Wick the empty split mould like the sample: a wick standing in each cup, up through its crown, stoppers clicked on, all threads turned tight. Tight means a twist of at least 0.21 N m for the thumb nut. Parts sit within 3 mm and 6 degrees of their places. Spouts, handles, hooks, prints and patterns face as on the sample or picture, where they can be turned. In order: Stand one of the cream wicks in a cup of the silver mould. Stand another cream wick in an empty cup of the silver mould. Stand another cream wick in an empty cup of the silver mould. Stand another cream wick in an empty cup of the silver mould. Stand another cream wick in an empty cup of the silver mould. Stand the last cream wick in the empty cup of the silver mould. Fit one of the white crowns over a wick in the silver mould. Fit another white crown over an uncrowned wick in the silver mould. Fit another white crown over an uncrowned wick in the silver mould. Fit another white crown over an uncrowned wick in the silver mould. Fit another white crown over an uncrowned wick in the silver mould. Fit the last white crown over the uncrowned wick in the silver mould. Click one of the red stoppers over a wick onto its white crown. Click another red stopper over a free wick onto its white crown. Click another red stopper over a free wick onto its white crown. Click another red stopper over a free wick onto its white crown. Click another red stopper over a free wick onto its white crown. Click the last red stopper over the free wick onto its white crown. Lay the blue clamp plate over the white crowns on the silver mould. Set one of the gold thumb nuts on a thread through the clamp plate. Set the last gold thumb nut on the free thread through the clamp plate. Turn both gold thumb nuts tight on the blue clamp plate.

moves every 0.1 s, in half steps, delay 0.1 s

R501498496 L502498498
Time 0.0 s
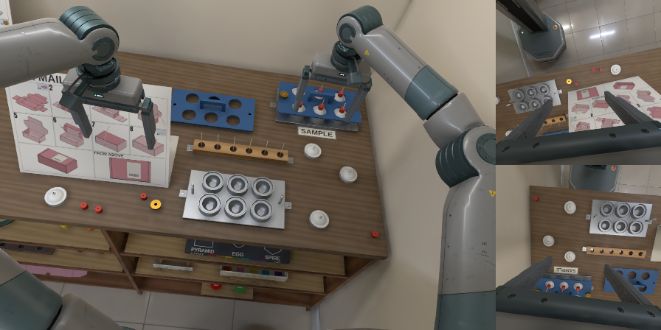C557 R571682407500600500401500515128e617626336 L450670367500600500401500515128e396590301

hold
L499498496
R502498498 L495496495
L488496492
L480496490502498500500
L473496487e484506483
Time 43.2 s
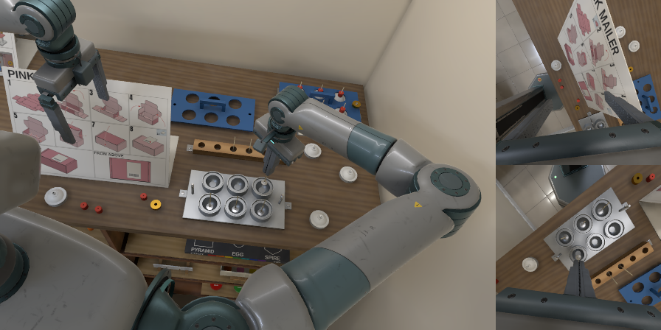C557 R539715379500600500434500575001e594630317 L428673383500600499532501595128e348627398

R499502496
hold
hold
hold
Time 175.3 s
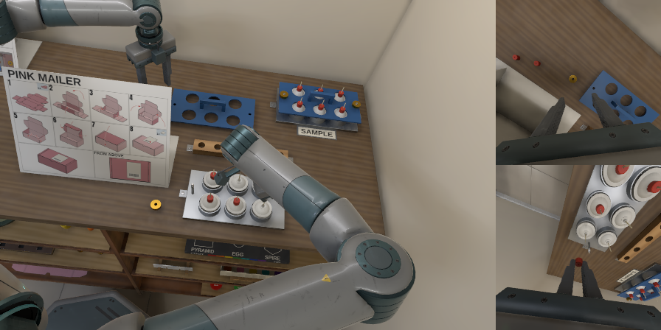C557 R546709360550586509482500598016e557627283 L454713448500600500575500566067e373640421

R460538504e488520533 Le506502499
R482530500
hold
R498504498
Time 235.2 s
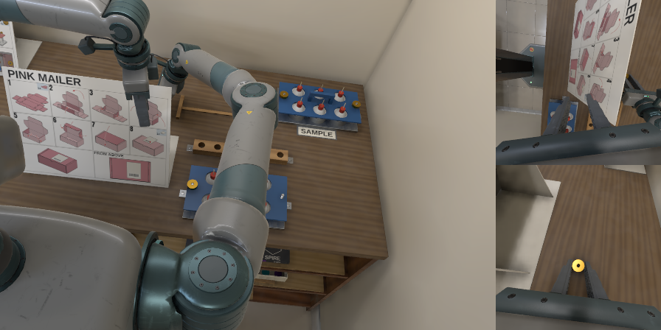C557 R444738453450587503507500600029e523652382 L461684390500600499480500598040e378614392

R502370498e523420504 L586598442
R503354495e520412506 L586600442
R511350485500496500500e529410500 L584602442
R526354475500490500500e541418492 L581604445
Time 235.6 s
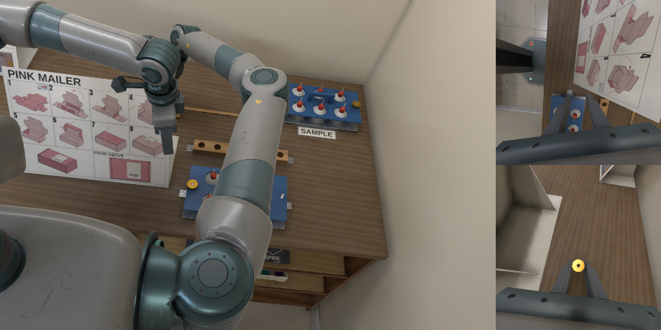C557 R445719453450587504507500600029e528639383 L475700382500600499481501598040e393624393

R551376451500480500500e562434484 L570608451
R578402431500472500500e582452473 L557608460502500500500
R599438413498464500500e595474465 L540598474
R611466402498458500500e603492455 L521584484
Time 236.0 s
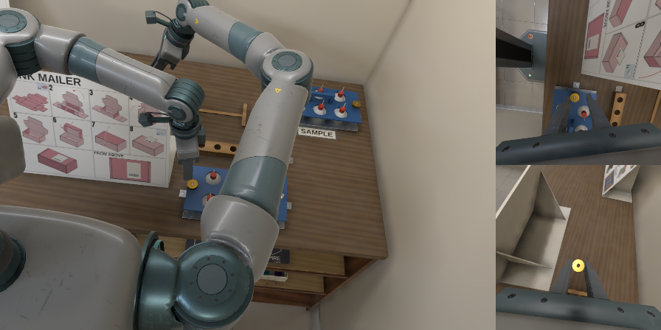C557 R453700446450587499497499600029e541628379 L486717375500600500480500598040e405635391

R618486397498456500500e601504453 L509566492
R620494395498454500500e596506450 L501550496
R620500395498454500500 L498530498
R622500394498454500500
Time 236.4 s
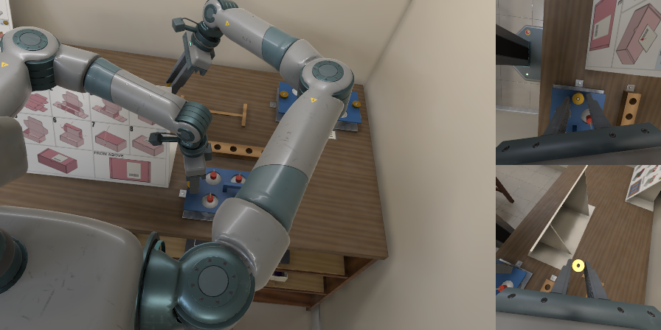C557 R472697431452587488474499597029e558628370 L488728374500600500480500598040e407641391

R622500394498454498500 L498504498
R624500394498454498500
R624500396500454498500
R624500396500456500500e575504434
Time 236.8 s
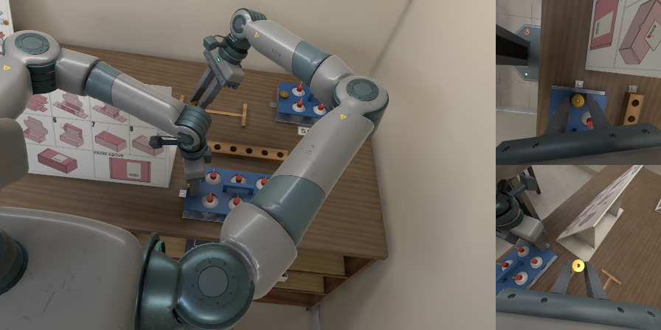C557 R489697417455587478454500589029e568629363 L488729374500600500480500598040e407642391

R624500396498456500500e570502433
R624500396498454500500e566502432
R624500396498454498500e562504431
R626502395498454498500e559500427
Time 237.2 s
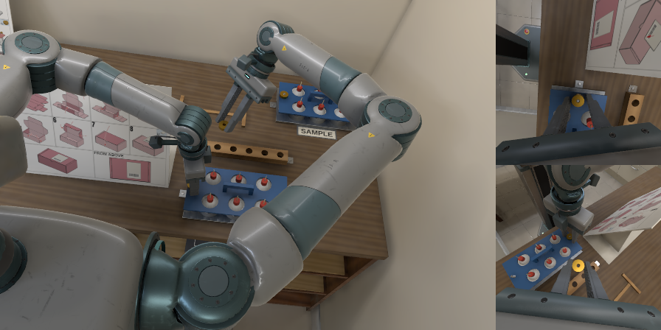C557 R508697401462587468435499576029e581629352 L488729374500600500480500598040e407641391

R626500397498454498500 Le500502500
R626500397498454498500e553502426
R625506400500456500500e550508425
R621522400500456500500e548518423
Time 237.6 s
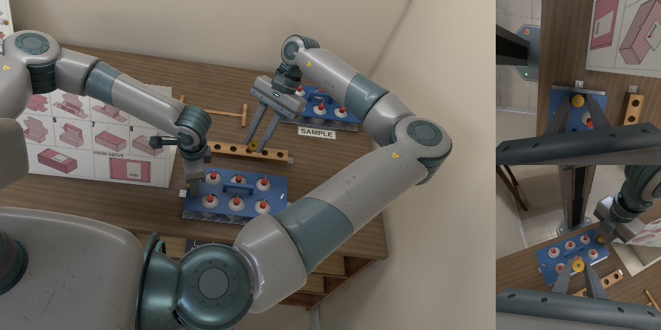C557 R531697383472587459417500555029e593629336 L488729374500600500480500598040e407641391

R609550411500462500500e539526431
R591578425498466498500e528530447
R563606447498478498500
R536614468500486498500
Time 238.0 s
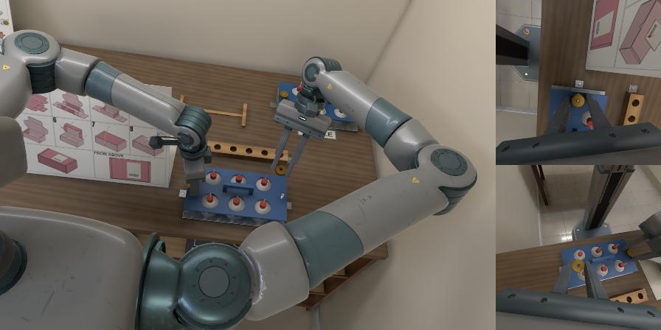C557 R546704371480587454408499539029e598631327 L488729374500600500480500598040e407642391

R515600485
R505576493
R501544496
hold
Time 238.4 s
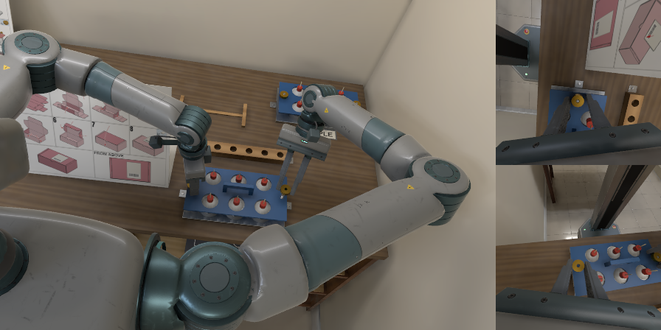C557 R551720368483586452406500533029e598638326 L488729374500600500480500598040e407642391

hold
R498500498
hold
hold
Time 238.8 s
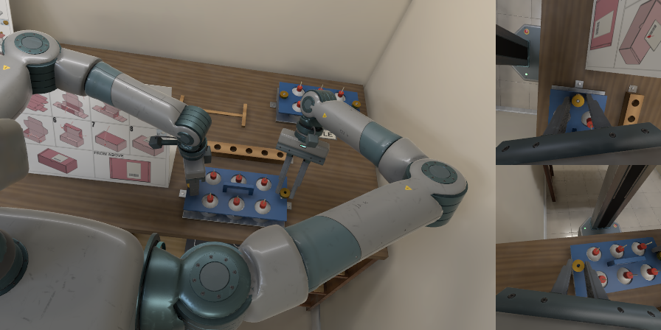C557 R551723367483587453406500533029e598639326 L488729374500600500480500598040e407642391

hold
hold
hold
hold
R496496499
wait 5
R498498498
hold
hold
hold
R496498501
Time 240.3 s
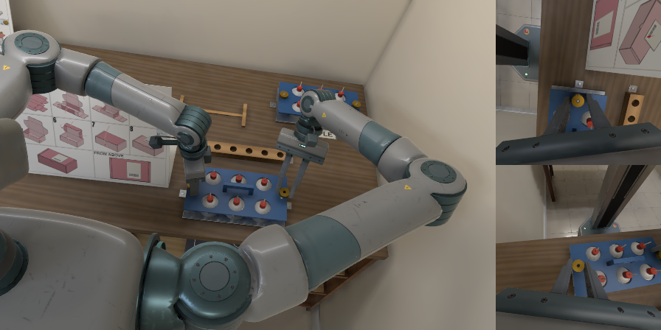C557 R551723368483587453406500533029e598639326 L488729374500600500480500598040e407642391

R496500501
R498504500
R498506498
R498510498
R497510496
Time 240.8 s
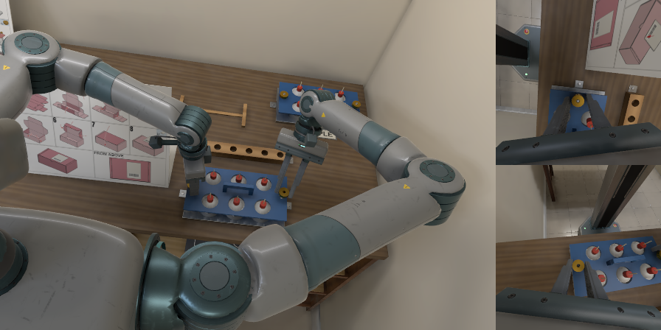C557 R551724368483587453406500533029e598639327 L488729374500600500480500598040e407642391

R498512498
R498512498
R498512498
R498510498
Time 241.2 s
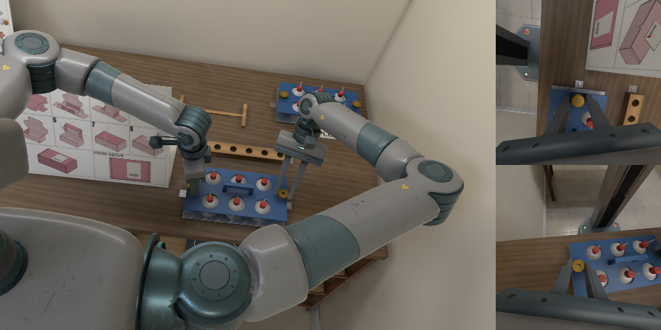C557 R551726368483587453406500533029e598640327 L488729374500600500480500598040e407642391

hold
R500502498
hold
hold
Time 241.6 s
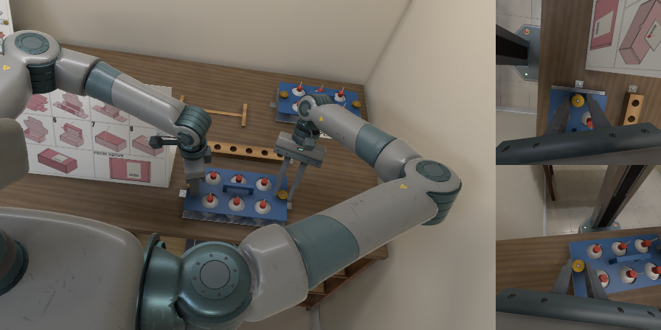C557 R551727368483587453406500533029e597641327 L488729374500600500480500598040e407642391

hold
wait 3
R499500496500500500511 L498484498
R499498496 L495466497
R499488496 L485434499e487458505
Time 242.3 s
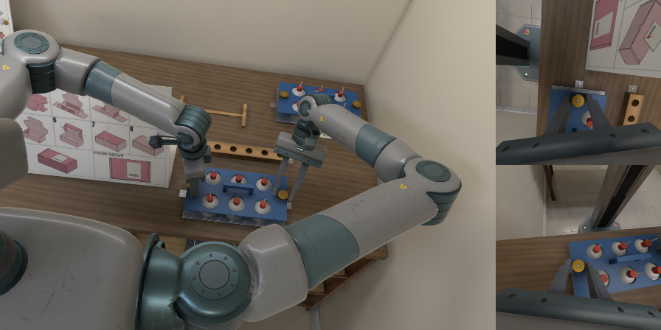C557 R551728368483587453406500533040e597641327 L488727374500600500480500598040e407641391

R498472498 L473412499e471438510
R493444505502500500500 L447410500
R487424515505500497500e499472506 L429426502
R476412542513500495500 L429454502
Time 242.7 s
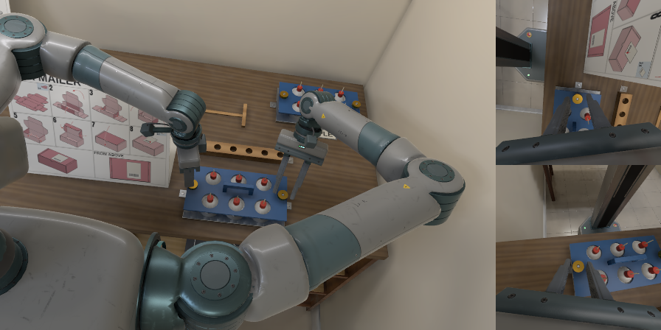C557 R551723368483587453406500533040e598639327 L483716374500600500480500598040e403633392

R463416569521500492500 L441478502
R449434594529500490500 L463494499
R443452611532500487500
R436466621536500487500
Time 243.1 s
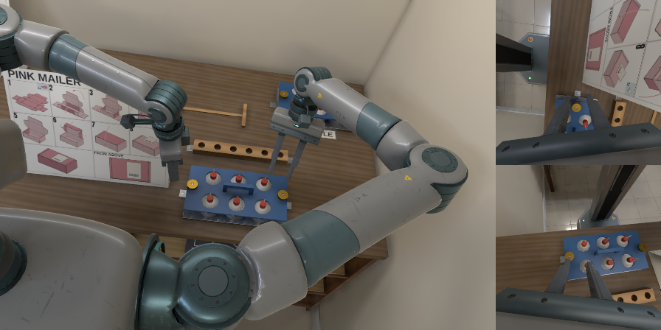C557 R545711379487592463406500533040e596633330 L475712374500600500480500598040e394630393

R435474625538500486500e453480573
R433480625538500486500e451480571
R433486625538500488500e449484569
R438504616536500489500e446492568
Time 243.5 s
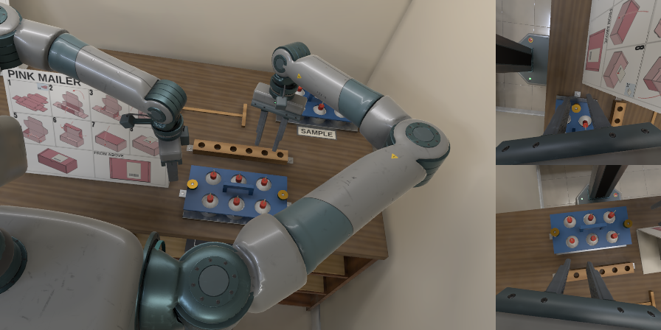C557 R534707402495599485406501533040e587629344 L474712374500600500480500598040e393629393

R445518601533500489500e449506561 L498500498
R461530571523500493500
R476530542
R489522516508500498500
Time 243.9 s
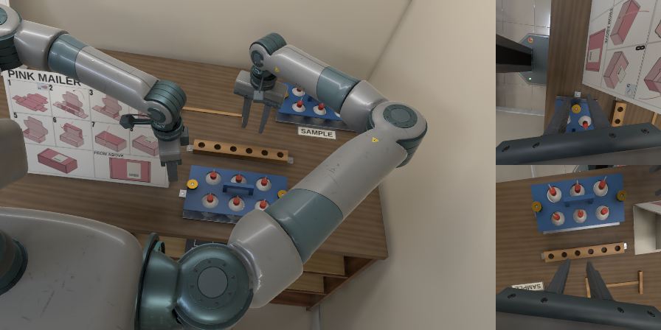C557 R527711415500600498406500533040e581630351 L474713375500600500480500598040e393630393

hold
hold
R498500498
hold
